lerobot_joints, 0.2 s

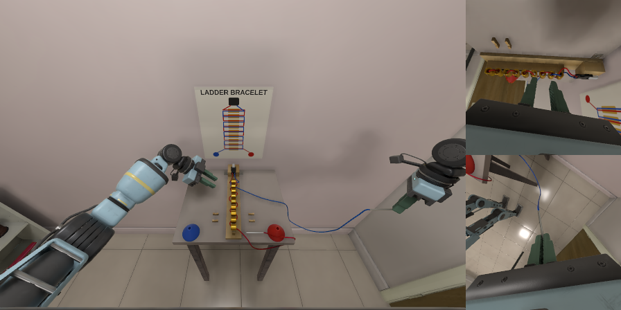R joints 58 74 -40 88 88 -99 -34, 404 -521 178, -12 14 -98, 67 -72 -18, 3. L joints 64 21 -43 67 84 -77 105, 567 83 110, 0 -70 -71, 98 -13 12, 25. Torso joints 487. Base. Head 0 40. Camera 137 0 620, 77 0 -64, 0 -100 0
{"right_j1.pos": 58.4, "right_j2.pos": 74.4, "right_j3.pos": -40.3, "right_j4.pos": 88.3, "right_j5.pos": 87.9, "right_j6.pos": -99.4, "right_j7.pos": -33.7, "right_grip.pos": 3, "left_j1.pos": 63.9, "left_j2.pos": 20.7, "left_j3.pos": -42.7, "left_j4.pos": 67.3, "left_j5.pos": 83.7, "left_j6.pos": -77.4, "left_j7.pos": 104.9, "left_grip.pos": 23, "t1.pos": 487.4, "forward.pos": 0.0, "left.pos": 0.0, "turn_left.pos": 0.0, "pan.pos": 0.0, "tilt.pos": 40.1}

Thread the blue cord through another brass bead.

{"right_j1.pos": 58.9, "right_j2.pos": 70.2, "right_j3.pos": -41.8, "right_j4.pos": 93.1, "right_j5.pos": 90.4, "right_j6.pos": -98.8, "right_j7.pos": -21.0, "right_grip.pos": 0, "left_j1.pos": 63.8, "left_j2.pos": 20.7, "left_j3.pos": -42.7, "left_j4.pos": 67.2, "left_j5.pos": 83.7, "left_j6.pos": -77.3, "left_j7.pos": 104.8, "left_grip.pos": 23, "t1.pos": 488.0, "forward.pos": 0.0, "left.pos": 0.0, "turn_left.pos": 0.0, "pan.pos": 0.0, "tilt.pos": 40.1}
